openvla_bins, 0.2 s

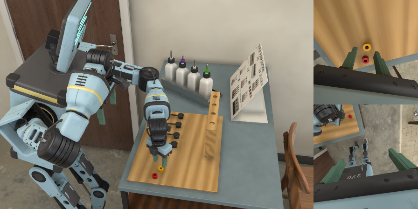R -177 22 1214, 3 80 60, -22 59 -78, 110. L 15 256 1505, 4 80 60, 73 39 -56, 42. Base. Camera 1172, -4 -80 -60

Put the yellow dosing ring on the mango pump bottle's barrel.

128 128 128 128 128 128 255 129 134 132 127 129 130 98 128 128 128
